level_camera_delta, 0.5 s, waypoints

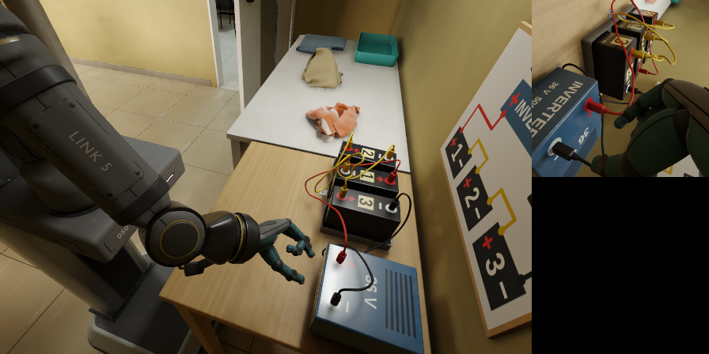R 66 380 184, 69 62 -38, 44 6 89, 22, tips 13 16 105, 13 63 105, 5 37 61. Base. Camera 545, 1 71 71, 100 -2 0

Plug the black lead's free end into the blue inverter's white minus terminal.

R433429526500500500501t500500500i500500500m500500502
